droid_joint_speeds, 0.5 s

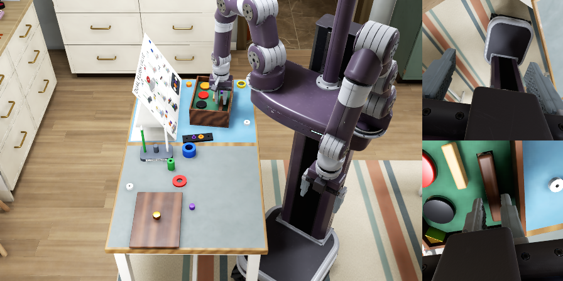R joints 110 20 74 79 -3 6 44, -36 -446 918, 0 0 -100, -49 87 1, 23. L joints 1 30 -10 140 0 21 -1, 350 192 1118, 0 0 -100, 0 -100 0, 94. Torso joints 882. Base. Camera 1207 443 2190, -57 -43 -70, -60 80 0

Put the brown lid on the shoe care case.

[-0.73, -0.47, 0.05, 0.49, 0.07, -0.06, 0.62, 0.52, 0.00, 0.00, 0.00, 0.00, 0.00, 0.00, 0.00, 0.00, 0.000, 0.000, 0.000, 0.000]
